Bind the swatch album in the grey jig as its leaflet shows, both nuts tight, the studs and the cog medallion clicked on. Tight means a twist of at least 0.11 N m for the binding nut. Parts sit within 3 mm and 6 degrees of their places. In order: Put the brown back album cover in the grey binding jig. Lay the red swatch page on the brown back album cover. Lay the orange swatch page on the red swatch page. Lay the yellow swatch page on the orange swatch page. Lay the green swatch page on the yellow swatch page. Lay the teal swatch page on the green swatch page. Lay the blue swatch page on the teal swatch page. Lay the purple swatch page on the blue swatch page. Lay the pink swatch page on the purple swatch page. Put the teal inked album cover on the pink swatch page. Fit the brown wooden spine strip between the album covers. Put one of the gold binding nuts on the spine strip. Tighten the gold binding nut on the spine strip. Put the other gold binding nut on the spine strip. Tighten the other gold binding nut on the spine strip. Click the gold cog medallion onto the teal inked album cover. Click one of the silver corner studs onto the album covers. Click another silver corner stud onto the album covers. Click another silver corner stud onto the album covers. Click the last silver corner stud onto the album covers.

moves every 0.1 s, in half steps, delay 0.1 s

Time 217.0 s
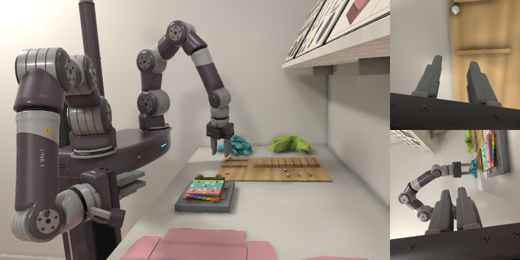C509 R468550420559500581500600500012e431490404 L526572553500595532595510470040e494457549

L544504625522442480500
L534510599514464486500
L521514565508488494500
L510512535
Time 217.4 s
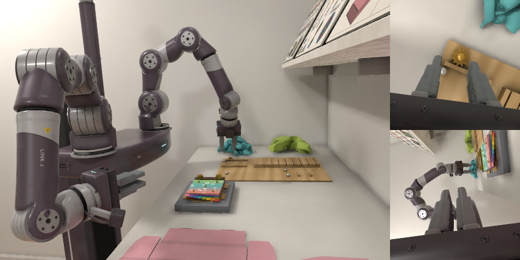C509 R468550420559500581500600500012e431490404 L533573575497591541600501504040e500461556

hold
L500498503501500498500
hold
L500502503501500498484
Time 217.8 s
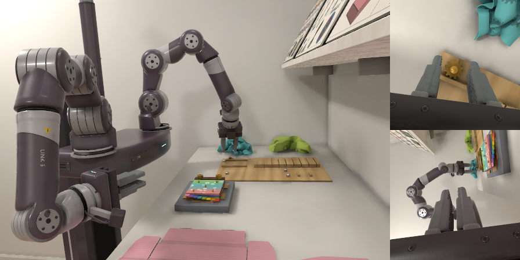C509 R468550420559500581500600500012e431490404 L535575579498591542600501505040e501463557

L502516501
L501530498
L500532500
L502528501
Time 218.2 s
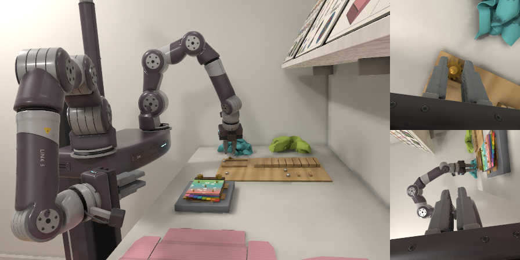C509 R468550420559500581500600500012e431490404 L535578579498590543600500505024e503465557

L499518502
hold
L499500502
hold
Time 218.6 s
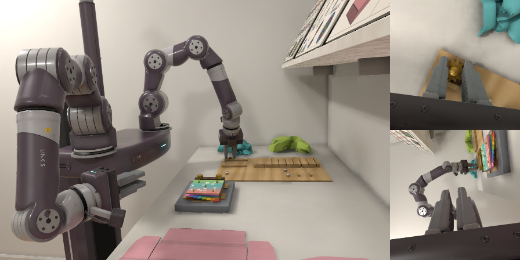C509 R468550420559500581500600500012e431490404 L535582579498590543600500505024e506468557

L499500502498500499476
hold
hold
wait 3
L500470503499506502500
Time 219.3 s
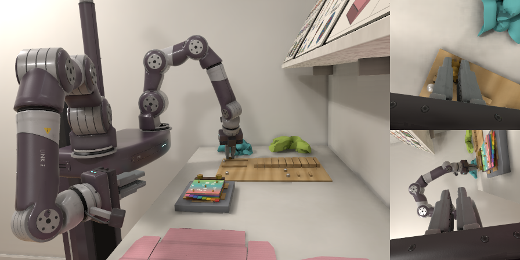C509 R468550420559500581500600500012e431490404 L535583578499591542600499505013e505468557

L500438500496516502500
L496406489492530504500
L491392474491544505500
L479420435491550505500
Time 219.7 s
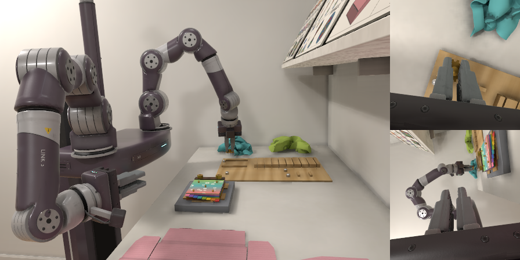C509 R468550420559500581500600500012e431490404 L535568577504592539599500488013e492454557

L466464398492550506500
L459492377493550505500e466478463
L458506373492548504500e478486461
L456512372490546502500e479494459
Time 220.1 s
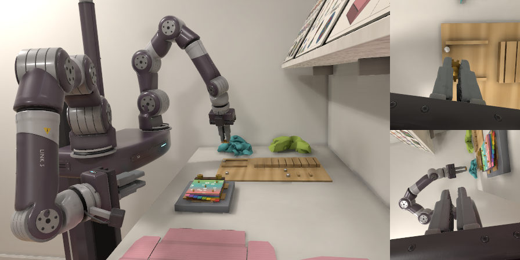C509 R468550420559500581500600500012e431489403 L529560558514593533590502457013e483449552

L455512373490544502500e479502459
L456510372494546500500e480506452
L456510372497546500500e483512446
L456510372500546497500e482514441
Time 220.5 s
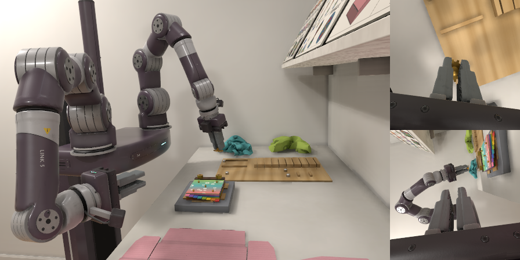C509 R468550420559500581500600500012e431489403 L520562530523594524571500430013e479449543

L456510372498546496500
L457508370498544496500
L457508370500546494500
L457508370501546496500
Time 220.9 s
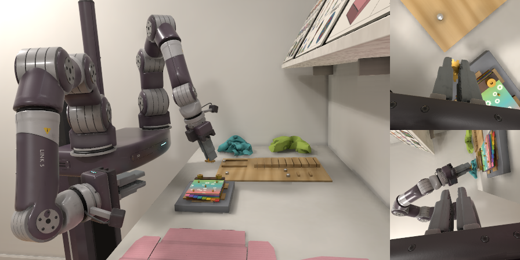C509 R468550420559500581500600500012e431489403 L511564503533593516544499410013e475453529

L456508375501544496500
L464506397500536494500
L472506422498528496500
L481506451498520499500
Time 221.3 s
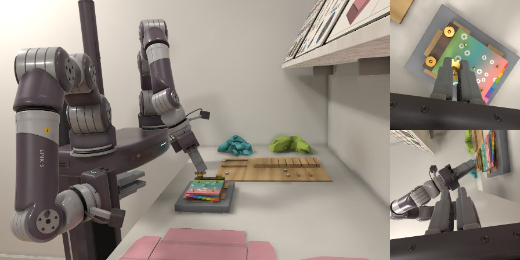C509 R468550419559500581500600500012e431489403 L502566475541591506513500401013e469460514

L489508470498514499500
L496508486498510499500
L498508496
L498504499500502500500
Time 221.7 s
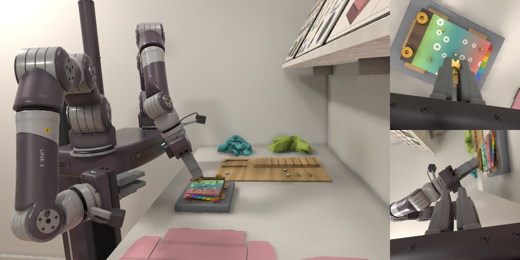C509 R468550420559500581500600500012e431489403 L500568469542591502504500400013e468462512

L499500502
hold
hold
L513504503
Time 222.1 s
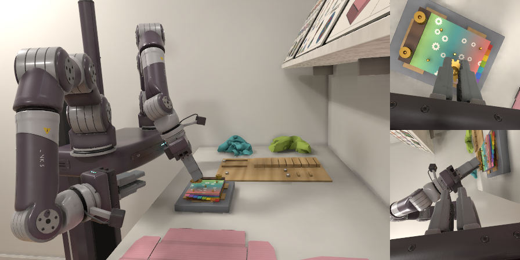C509 R468550420559500581500600500012e431489403 L500568469542591501503500400013e468462512

L525508505
L529508506
L527508505
L516508503
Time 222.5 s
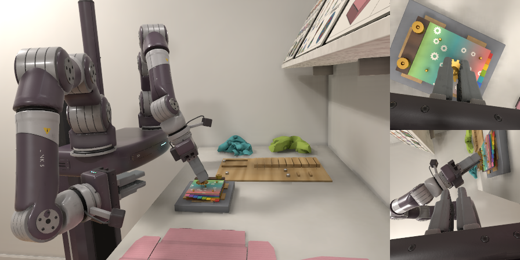C509 R468550420559500581500600500012e431489403 L505570469542591501503500400013e470463511

L505508504
L500508503
L499508502
hold
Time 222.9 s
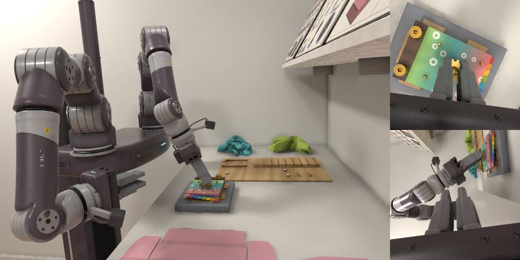C509 R468550420559500581500600500012e431489403 L506572470542591501503500400013e472464510

hold
hold
L499500504
L500504503
L500504503
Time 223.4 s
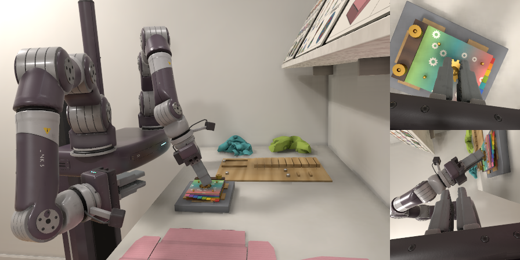C509 R468550420559500581500600500012e431489403 L506573470542591501503500400013e472465510

L499504502
hold
hold
L499500502
L499496502
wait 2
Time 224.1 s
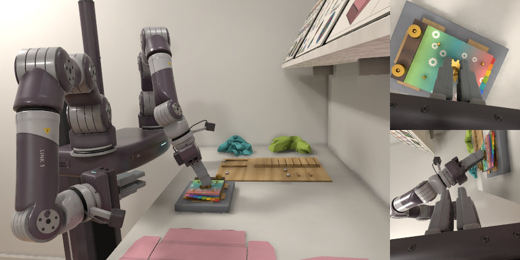C509 R468550420559500581500600500012e431489403 L506573470542591501504500400013e472465510

hold
L500498503500502500514
L499498502500502500510
hold
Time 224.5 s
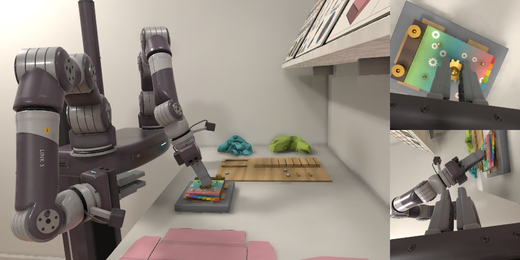C509 R468550420559500581500600500012e431489403 L506573470542591501503500400025e472465510

hold
L500500503
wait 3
L497474503500494500500
L501450508500486500500
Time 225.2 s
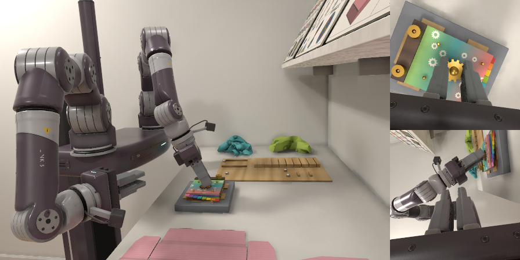C509 R468550420559500581500600500012e431489403 L506573470542591501503500400023e472465510

L508442531499474502500
L518448557499464502500
L530476585502460501500
L539508603502462501516
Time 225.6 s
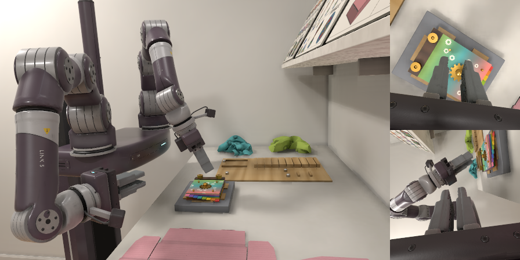C509 R468550420559500581500600500012e431489403 L508563475540591507520499402023e472458516

L541526613500464500500
L541528613501464498500
L538526613503462497500
L537526612503462497500
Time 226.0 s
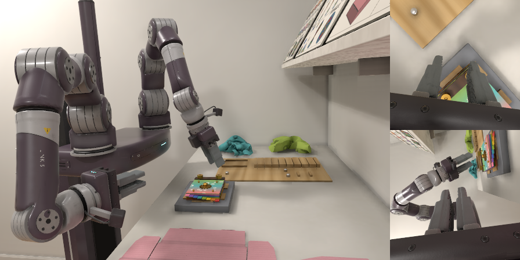C509 R468550420559500581500600500012e431489403 L518567501536591519548500413039e480457525

L538526610501464498500
L536526606501466498500
L527526580501472498500
L515524554503480500500
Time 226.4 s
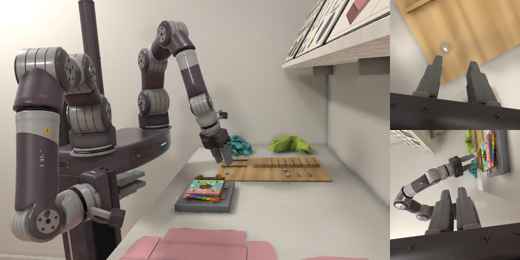C509 R468550420559500581500600500012e431489403 L526573523530591528569500428039e488459531

L507514526501488498500
L502504510
hold
hold
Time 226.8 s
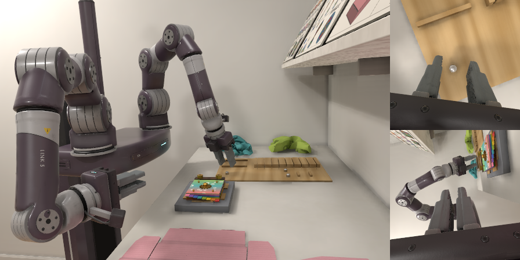C509 R468550419559500581500600500012e431489403 L528576527528591531574500433039e490461531

L500516503501500498484
L500530503
L500532503
L500528503
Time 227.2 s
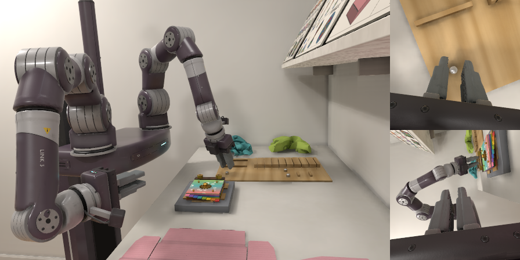C509 R468550420559500581500600500012e431489403 L528579527529590532574500433023e491464529

L499516502
L499506502
L499500502
hold
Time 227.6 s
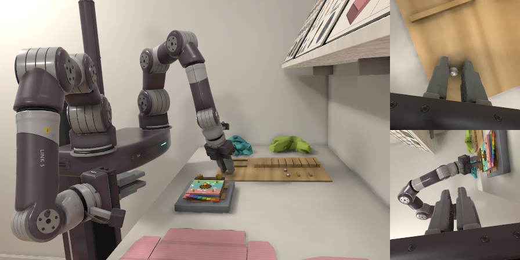C509 R468550420559500581500600500012e431489403 L528583527529590532574500433023e492467528

hold
L500500503499500502477
hold
L499498502500500500500
L499498502
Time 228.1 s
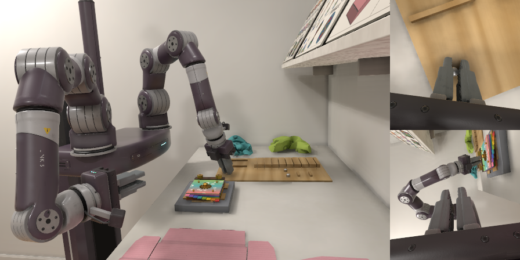C509 R468550420559500581500600500012e431489403 L528583527528591531574500433012e493467528

hold
hold
L499472502500506500500
L500440500499514502500
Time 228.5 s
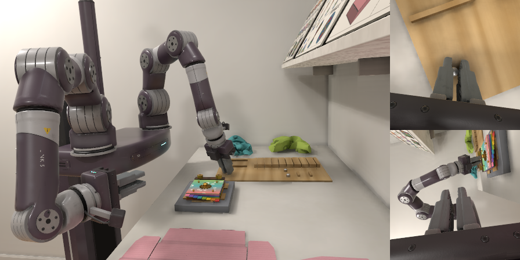C509 R468550420559500581500600500012e431489403 L528581527529590531573500432012e492465529

L496408492497526503500
L492396478499538504500
L479426441500544503500
L469468403500544500500
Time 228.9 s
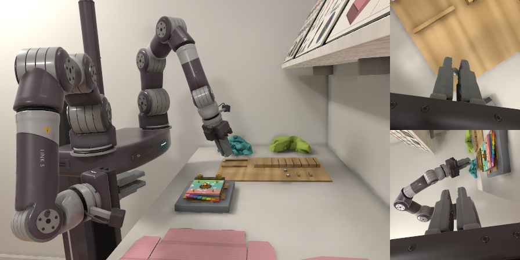C509 R468550420559500581500600500012e431489403 L526563521535591522554500416012e481452536

L461498381500544500500
L459512377500542500500
L458518379498540499500
L459518384497536500500
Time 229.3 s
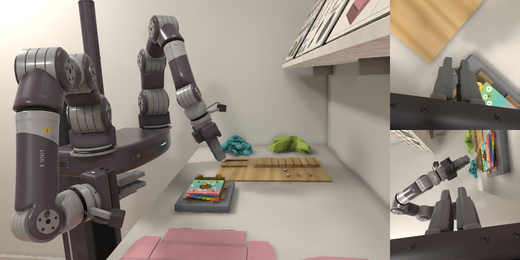C509 R468550419559500581500600500012e431489403 L518564495541591512526501403012e477455524

L465514405497530500500
L473512430497524500500
L483510455497518500500
L491510474498512499500
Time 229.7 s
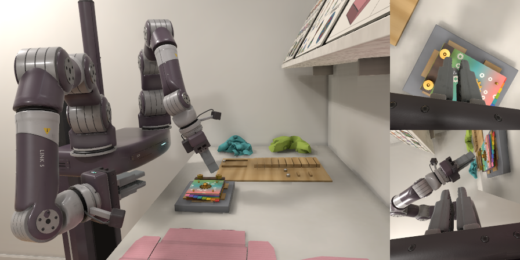C509 R468550420559500581500600500012e431489403 L512567479542591504508500400012e474459516

L495510491500506500500
L497508497500504500500
hold
hold
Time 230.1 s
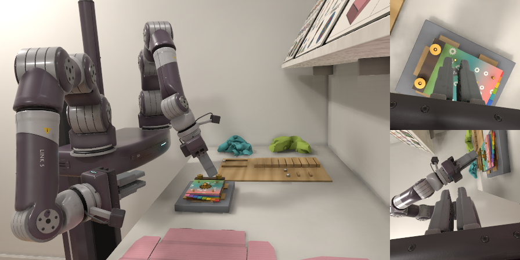C509 R468550420559500581500600500012e431489403 L511569477542591503505500400012e474460515

hold
L513506503
L526512503
L523514504
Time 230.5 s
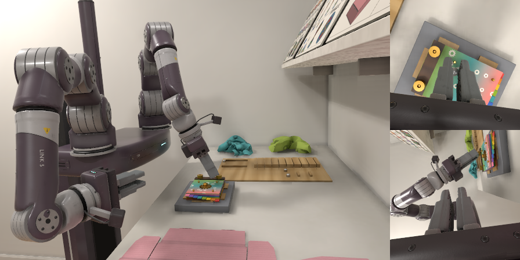C509 R468550420559500581500600500012e431489403 L514571477542591503505501400012e476462514

L512510502
L503510503
L500508503
L500506503
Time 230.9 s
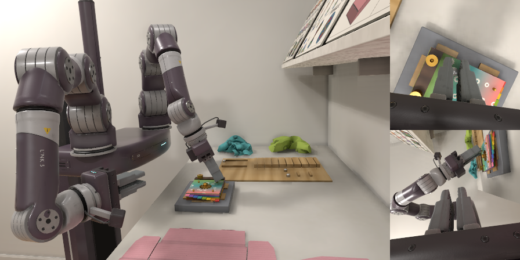C509 R468550420559500581500600500012e431489403 L515573477542591503505500400012e477463513

hold
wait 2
L499500502
L499502502
L499504502
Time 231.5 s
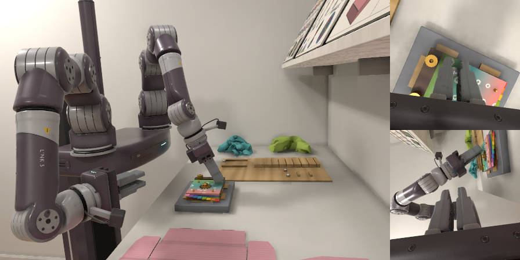C509 R468550420559500581500600500012e431489403 L516574477543590502505500400012e477464513

hold
L500504503
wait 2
L500500503
L500496503
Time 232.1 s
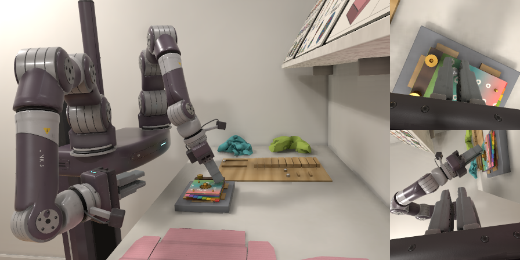C509 R468550420559500581500600500012e431489403 L515574477543590502505500400012e477464513

hold
hold
L499496502
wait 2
L499498502
L499500502500500500515
